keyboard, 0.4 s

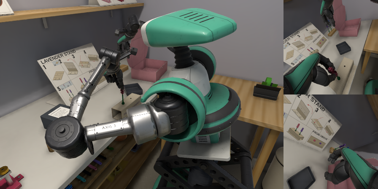R -104 324 1067, 11 99 9, -70 2 71, 35, tips 15 21 124, 24 72 125, 6 72 125, -10 40 66, -21 39 59. L -105 386 782, 23 97 9, 39 -1 -92, 8, tips 15 -33 124, 24 -57 125, 6 -55 125, -10 -42 60, -22 -40 55. Base. Camera 556, -1 49 87, 100 2 0

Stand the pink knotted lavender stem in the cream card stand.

L> f1 x8
